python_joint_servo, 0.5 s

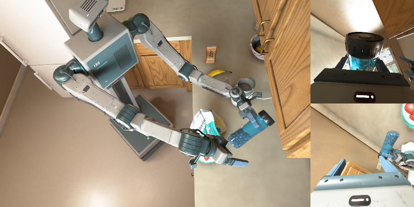R joints 85 -13 37 -155 79 112, 890 44 1384, 50 57 -65, -86 23 -46, 104. L joints 38 14 69 -96 31 -5, 874 287 1177, 90 -41 11, -29 -39 87, 72. Torso joints 869. Camera 950 -231 2242, -44 21 -87, 66 74 -15
right.servo_j([1.476, -0.234, 0.647, -2.699, 1.386, 1.959])
right.gripper.move(0.104)
left.servo_j([0.670, 0.236, 1.198, -1.669, 0.537, -0.095])
left.gripper.move(0.072)
torso.move(0.869)

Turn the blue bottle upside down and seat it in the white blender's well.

right.servo_j([1.469, -0.233, 0.662, -2.700, 1.390, 1.960])
left.servo_j([0.544, 0.201, 1.309, -1.329, 0.148, 0.242])
left.gripper.move(0.062)
